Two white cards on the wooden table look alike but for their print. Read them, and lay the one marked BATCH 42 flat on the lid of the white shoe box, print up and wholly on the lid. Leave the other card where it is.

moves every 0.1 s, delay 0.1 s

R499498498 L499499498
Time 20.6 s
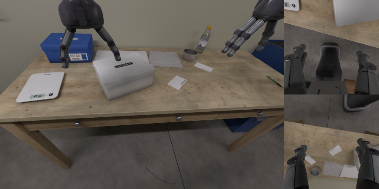C544 R591540348500600500405500468126t500425646i512574647m488574647e628501263 L469550333500600500595500532126t500575645i512426647m488426647e419491250

R498500501500497500500
R495503506500493500500
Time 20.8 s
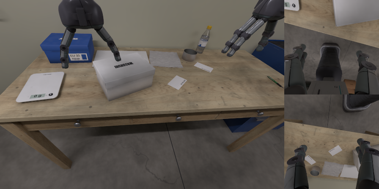C544 R591540349500600500406500467126t500425646i512574647m488574647e628501264 L469550333500600500595500532126t500575645i512426647m488426647e419491250

R493508511500489500500
R491511515500485500500
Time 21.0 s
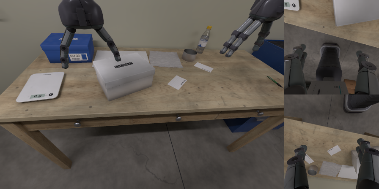C544 R590542351500600499409500460126t500425646i512574647m488574647e627501266 L469550333500600500595500532126t500575645i512426647m488426647e419491250

R489514518500482500500
R488518519500481500500
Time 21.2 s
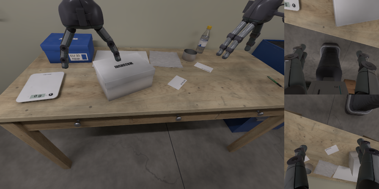C544 R588545356500600499415499448126t500425646i512574647m488574647e625501270 L469550333500600500595500532126t500575645i512426647m488426647e419491250

R488520519500482500500
R488522519500482501500
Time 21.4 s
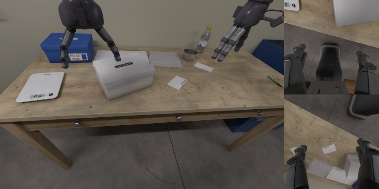C544 R585550360500600499423499436126t500425646i512574647m488574647e624502274 L469550333500600500595500532126t500575645i512426647m488426647e419491250

R489524518500482501500
R490526517500482500500
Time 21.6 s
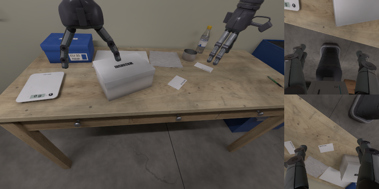C544 R583555364499600498432498427126t500425646i512574647m488574647e622503279 L469550333500600500595500532126t500575645i512426647m488426647e419491249

R490527515500482500500
R491528514500482501500
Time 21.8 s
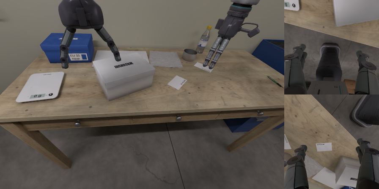C544 R581562368500600497443498418126t500425646i512574647m488574647e620505283 L469550333500600500595500532126t500575645i512426647m488426647e419491249

R492528512500483501500
R492530511500482500500
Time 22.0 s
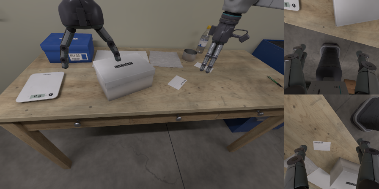C544 R579568371500600497454497411126t500425646i512574647m488574647e619507286 L469550333500600500595500532126t500575645i512426647m488426647e419491249

R493530510500482500500
R494530509500482500500
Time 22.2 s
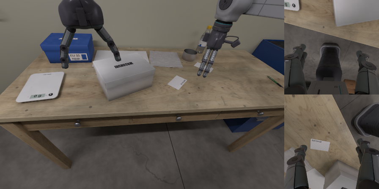C544 R578575374500600497467497406126t500425646i512574647m488574647e618509290 L469550333500600500595500532126t500575645i512426647m488426647e419491249

R495530508500482501500
R495532507501482501500
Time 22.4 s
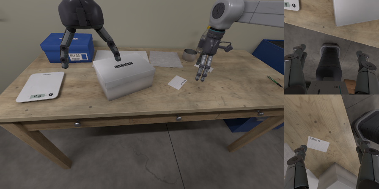C544 R577582376500600496480496402126t500425646i512574647m488574647e617511293 L469550333500600500595500532126t500575645i512426647m488426647e419491249

R496531506501483500500
R496531504500482500500
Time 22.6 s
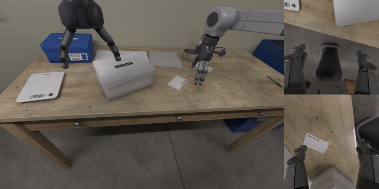C544 R576590377501600497493497400126t500425646i512574647m488574647e616514295 L469550333500600500595500532126t500575645i512426647m488426647e419491249

R496527503500482500500
R497524503500482501500
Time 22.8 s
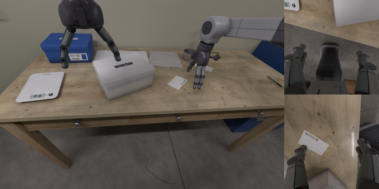C544 R575596378501600496507496400126t500425646i512574647m488574647e616516297 L469550333500600500595500532126t500575645i512426647m488426647e419491249

R498521502500482501500
R499518501500483500500
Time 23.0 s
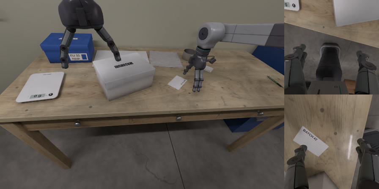C544 R575601379501600496520496402126t500425646i512574647m488574647e615518299 L469550333500600500595500532126t500575645i512426647m488426647e419491249

R498514500500485500500
R498510500500489500500
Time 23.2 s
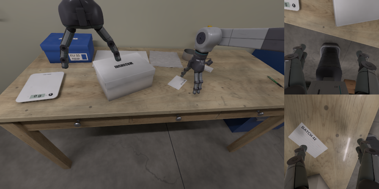C544 R575605380501600496531496405126t500425646i512574647m488574647e615520300 L469550333500600500595500532126t500575645i512426647m488426647e419491249

R499506499500493500500
hold
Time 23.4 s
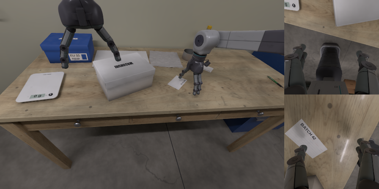C544 R574607380502600496537496407126t500425646i512574647m488574647e615520301 L469550333500600500595500532126t500575645i512426647m488426647e419491249

hold
hold
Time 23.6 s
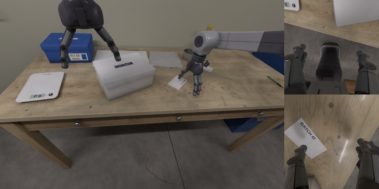C544 R574607380501600496537496407126t500425646i512574647m488574647e615521301 L469550333500600500595500532126t500575645i512426647m488426647e419491249

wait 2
R499496497
hold
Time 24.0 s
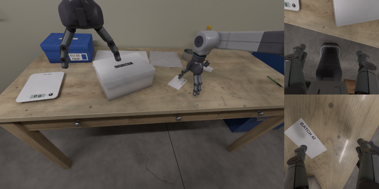C544 R574607380501600496537496407126t500425646i512574647m488574647e615520301 L469550333500600500595500532126t500575645i512426647m488426647e419491249

hold
hold
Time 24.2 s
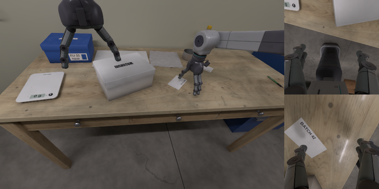C544 R574606379501600496537496407126t500425646i512574647m488574647e615520300 L469550333500600500595500532126t500575645i512426647m488426647e419491249

R499511499e498510507
R499522500e496513510
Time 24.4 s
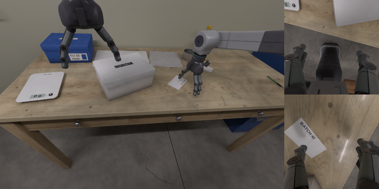C544 R574606380501600496537496407126t500425646i512574647m488574647e615521301 L469550333500600500595500532126t500575645i512426647m488426647e419491249

R500522500
R499512499
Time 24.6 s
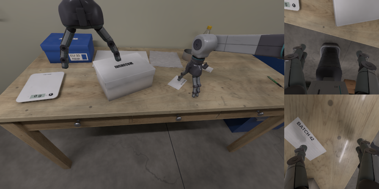C544 R574613380502600496537495407126t500425646i512574647m488574647e615523302 L469550333500600500595500532126t500575645i512426647m488426647e419491249

R499505496
R500500494
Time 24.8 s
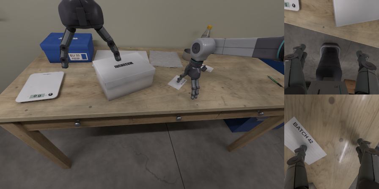C544 R574615380501600496537496407126t500425645i512574647m488574647e615524302 L469550332500600500595500532126t500575645i512426647m488426647e419491249

R501499490
R502499486
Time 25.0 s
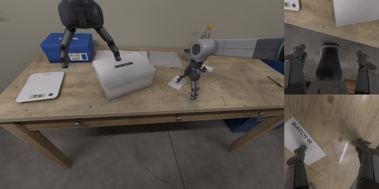C544 R574615379501600497537496407126t500423645i512574647m488574647e616524302 L469550333500600500595500532126t500575645i512426647m488426647e419491249

R502499481t500502501
R502499476
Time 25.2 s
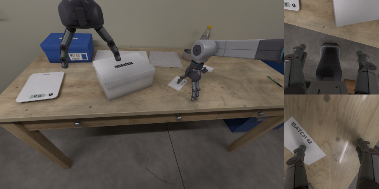C544 R575615376501600497537496407126t500423645i512574647m488574647e619523299 L469550333500600500595500532126t500575645i512426647m488426647e419491249

R503498470t500503502
R504499467t500504502
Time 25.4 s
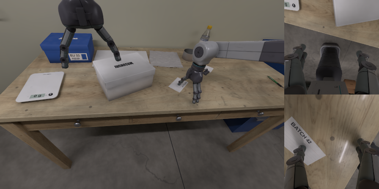C544 R575615371501600497537497407126t500423645i512574647m488574647e622523295 L469550333500600500595500532126t500575645i512426647m488426647e419491249

R504499466
R504499466t500505501
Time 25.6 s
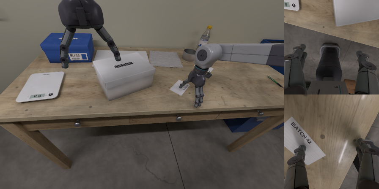C544 R576615364501600497537497407126t500423645i512574647m488574647e627524291 L469550333500600500595500532126t500575645i512426647m488426647e419491249

R504499465
R505499465t500504501e519513481
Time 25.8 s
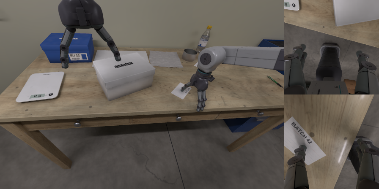C544 R577615357501600497537497407126t500424645i512574647m488574647e632526286 L469550333500600500595500532126t500575645i512426647m488426647e419491249

R505498466e519517481
R505498466
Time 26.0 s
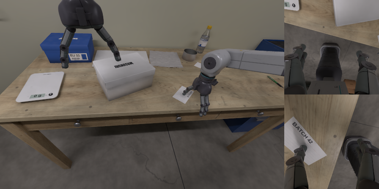C544 R578615350501600497537497407126t500425645i512574647m488574647e637530281 L469550333500600500595500532126t500575645i512426647m488426647e419491250

R504499468
R504499470
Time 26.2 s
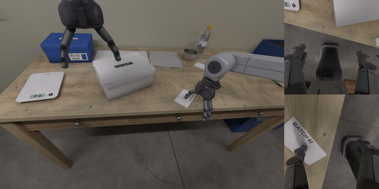C544 R579615343501600497537497407126t500426645i512574647m488574647e641535276 L469550333500600500595500532126t500575645i512426647m488426647e419491250

R503499475
R503499478
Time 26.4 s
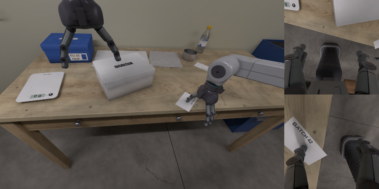C544 R579615338501600497537497407126t500426645i512574647m488574647e643536272 L469550333500600500595500532126t500575645i512426647m488426647e419491250

R503499482t500502501 L499498499
R503499486
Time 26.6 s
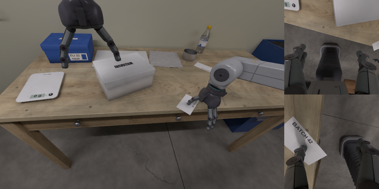C544 R579615334501600497537497407126t500425645i512574647m488574647e643533270 L469550333500600500595500532126t500575645i512426647m488426647e419491250

hold
hold
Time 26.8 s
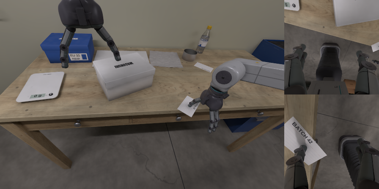C544 R580615332501600497537497407126t500425645i512574647m488574647e643531269 L469550333500600500595500532126t500575645i512426647m488426647e420491250

R500499498
hold
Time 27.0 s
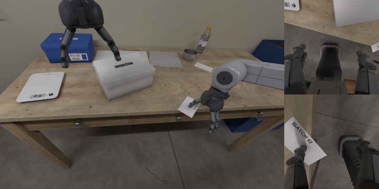C544 R580615332501600497537496407126t500425645i512574647m488574647e643531269 L469550333500600500595500532126t500575645i512426647m488426647e419491250

R500497498t500505501i500498500m500498500
R500490498t500509501i500492500m500492500
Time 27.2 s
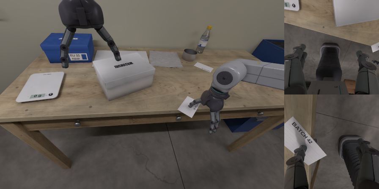C544 R580615331501600496537496407126t500426645i512573647m488573647e643530268 L469550333500600500595500532126t500575645i512426647m488426647e419491250

R500484498500500500500t500512500i500488500m500488500
R500487499503499502500t500510499i500489499m500489499
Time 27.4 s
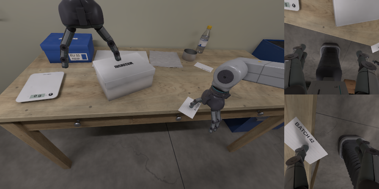C544 R580612331501600496537496407116t500433646i512566647m488566647e643529267 L469550333500600500595500532126t500575645i512426647m488426647e419491250

R500494499508497505500t500508499i500489499m500489499
R500499498512495508500t500506500i500489500m500489500
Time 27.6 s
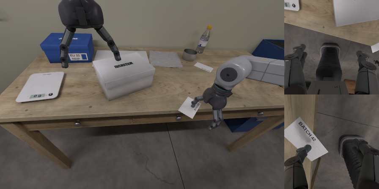C544 R580611331498600501539502408103t500439646i512559647m488559647e643526264 L469550333500600500595500532126t500575645i512426647m488426647e419491250

R500500498514495510500t500505500i500488500m500488500
R500500498515494510500t500505500i500487500m500487500
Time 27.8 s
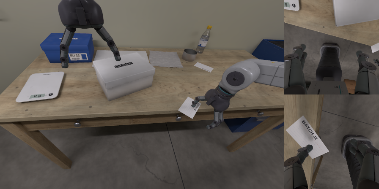C544 R580611332490599511542514410093t500442646i512553647m488553647e643522257 L469550333500600500595500532126t500575645i512426647m488426647e419491250

R499501499515494510500t500507500i500488500m500488500
R499502499515494510500t500508500i500488500m500488500
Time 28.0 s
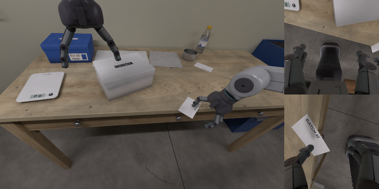C544 R579612332483596522545527415083t500445646i512545646m488545646e644520250 L469550333500600500595500532126t500575645i512426647m488426647e419491250

R499502499515494510500t500509500i500488500m500488500
R499502499515494510500t500509500i500488500m500488500
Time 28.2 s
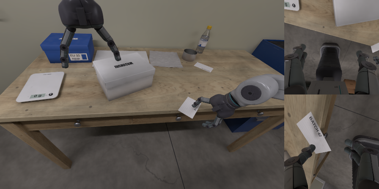C544 R579612332475592531546540420071t500451646i512538647m488538647e644520244 L469550333500600500595500532126t500575645i512426647m488426647e419491250

R498502499515495510500t500509500i500488500m500488500
R498503500515495510500t500509500i500488500m500488500
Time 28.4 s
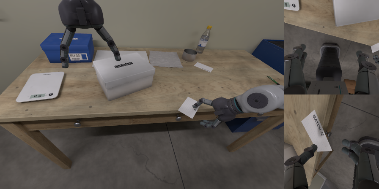C544 R579613332466585540545551427059t500456646i512531647m488531647e645522238 L469550333500600500595500532126t500575645i512426647m488426647e419491250

R498503500515494510500t500510500i500488500m500488500
R499503500515494510500t500512500i500488500m500488500
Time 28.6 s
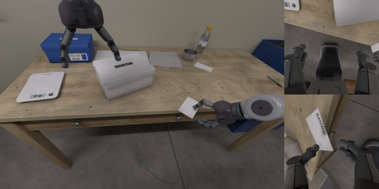C544 R578614333458578547544563436046t500461646i512524647m488524647e647527233 L469550333500600500595500532126t500575645i512426647m488426647e419491250

R500503499514494510500t500512500i500495500m500495500
R499504499514494509500t500513500i500495500m500495500
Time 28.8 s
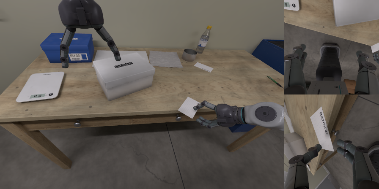C544 R578614333450569553541572444033t500469646i512519647m488519647e648536226 L469550333500600500595500532126t500575645i512426647m488426647e419491250

R498504499513495508500t500513500
R497504500511496508500t500502499
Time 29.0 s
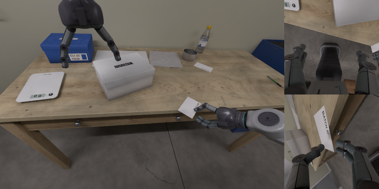C544 R577615334444560557539580453024t500476646i512517647m488517647e649548220 L469550333500600500595500532126t500575645i512426647m488426647e419491250

R497504500510496507500t500504499i500495499m500495499
R497503500509496505500t500504500i500499500m500499500
